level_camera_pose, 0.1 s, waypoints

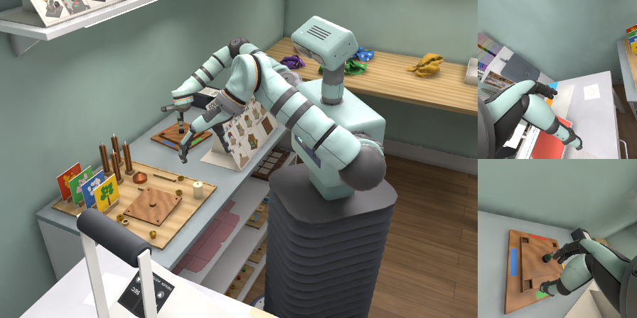R -247 920 1666, -1 100 2, -15 -3 99, 48, tips 13 9 105, 20 69 106, 6 70 105. L -71 524 817, 0 100 0, 95 0 31, 81, tips 13 10 103, 18 -89 104, 3 -90 105. Base. Camera 1036, 0 55 83, 100 0 0
R438730666499600502485497599048t500500500i500500500m500500500 L482631454500600500595500531081t500500500i500500500m500500500 B500500500

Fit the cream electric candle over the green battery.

R441728646499600503485497599050t500499500i500501500m500501500
